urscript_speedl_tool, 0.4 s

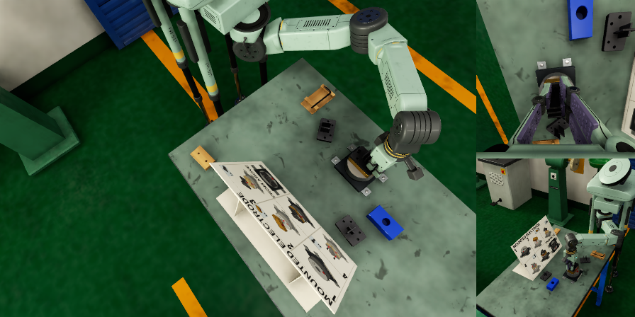R 295 838 279, 0 100 0, -87 1 -50, 14. Base. Camera 949, -11 93 36, 99 12 0

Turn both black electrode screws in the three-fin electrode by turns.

speedl(in_tool([-0.021, -0.005, -0.079, 0.00, 0.00, -0.15]), a=5)
rq_move(226)
set_base([0.000, 0.000, 0.000])
